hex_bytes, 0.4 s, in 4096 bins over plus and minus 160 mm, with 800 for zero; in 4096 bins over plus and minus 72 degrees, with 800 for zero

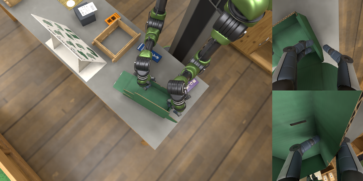R 150 1144 378, 46 89 3, 50 -29 81, 0, tips 0 -2 141, 12 13 145, -12 16 147. L 271 1073 211, 0 100 1, 48 1 -88, 28, tips 0 24 146, 12 -19 146, -12 -23 147. Base. Camera 1167, 5 96 28, 100 -5 0

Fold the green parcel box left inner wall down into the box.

7DD80B7CA84280D7B9CFD80071683A8008918138008677FA7FE8126D4800800800BA18008008008008027F2800800800800800800
